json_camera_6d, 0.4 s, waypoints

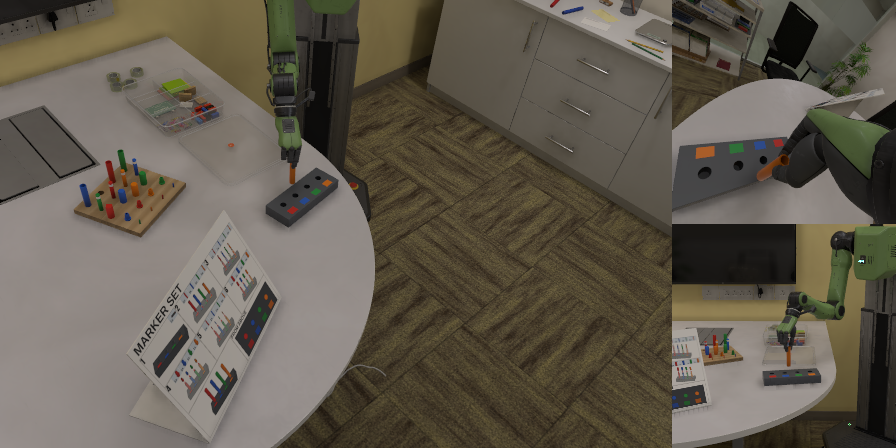R -127 -181 1753, -8 70 71, 20 71 -68, 5, tips 16 32 124, 16 58 125, 7 45 63, -10 43 56. Base. Camera 1247, 8 -71 -70
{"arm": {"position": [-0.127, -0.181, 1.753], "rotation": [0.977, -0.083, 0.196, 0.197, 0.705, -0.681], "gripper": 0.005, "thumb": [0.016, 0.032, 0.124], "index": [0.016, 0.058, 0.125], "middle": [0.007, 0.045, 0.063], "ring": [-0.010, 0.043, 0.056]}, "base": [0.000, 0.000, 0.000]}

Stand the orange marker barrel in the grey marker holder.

{"arm": {"position": [-0.129, -0.181, 1.753], "rotation": [0.977, -0.083, 0.195, 0.196, 0.706, -0.681], "gripper": 0.000, "thumb": [0.017, 0.045, 0.120], "index": [0.018, 0.046, 0.121], "middle": [0.007, 0.045, 0.063], "ring": [-0.010, 0.042, 0.056]}, "base": [-0.051, -0.004, 0.148]}
